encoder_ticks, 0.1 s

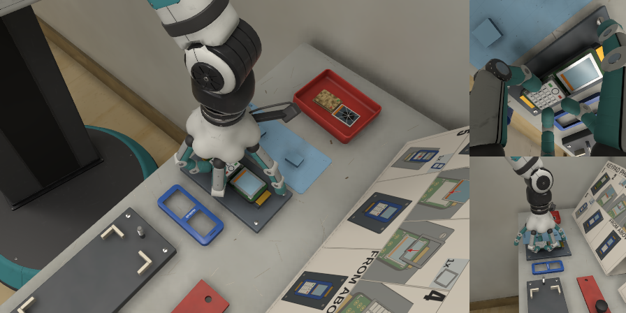R joints -27 40 105 0 35 105, 522 241 31, 0 0 -100, 21 -98 0, 37, tips 0 -26 133, 93 -30 143, 15 22 132, -15 21 133, -94 -30 143. Torso joints 758. Camera 821 29 658, -41 32 -85, 59 81 2
1737,2498,3246,2053,2447,3240,37,0,-26,133,93,-30,143,15,22,132,-15,21,133,-94,-30,143,758

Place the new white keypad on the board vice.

1737,2499,3246,2052,2445,3240,35,0,-26,132,93,-30,143,15,21,132,-14,21,133,-94,-30,142,758
